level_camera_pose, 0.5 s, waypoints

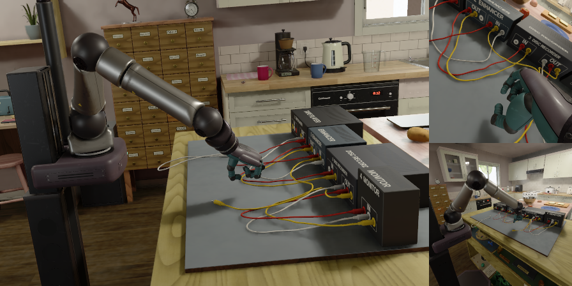R 51 484 1263, -8 97 23, 97 2 24, 11, tips 17 29 106, 18 66 108, 7 44 74, -10 40 66, -21 39 59. Base. Camera 547, -2 28 96, 100 8 0
R513621566492597523597502524011t500500500i500500500m500500500r500500500l500500500 B500500500

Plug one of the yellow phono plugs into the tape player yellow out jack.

R497623550470591530569499572011r500499500
